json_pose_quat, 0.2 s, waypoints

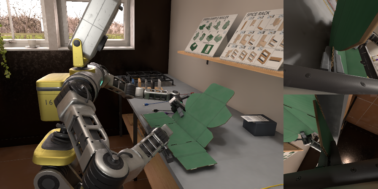R 358 -53 71, 16 88 -44, -76 -18 -62, 3. L 524 187 71, 2 -97 -24, -73 -18 65, 2. Base. Camera 222 -887 511, 7 96 -28, 100 -7 1
{"right": {"position": [0.358, -0.053, 0.071], "rotation": [0.501, -0.750, 0.401, 0.162], "gripper": 0.003}, "left": {"position": [0.524, 0.187, 0.071], "rotation": [0.560, 0.725, -0.311, 0.254], "gripper": 0.002}, "base": [0.000, 0.000, 0.000]}

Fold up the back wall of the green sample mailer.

{"right": {"position": [0.370, -0.048, 0.071], "rotation": [0.425, -0.734, 0.470, 0.245], "gripper": 0.000}, "left": {"position": [0.521, 0.181, 0.065], "rotation": [0.531, 0.709, -0.358, 0.295], "gripper": 0.000}}
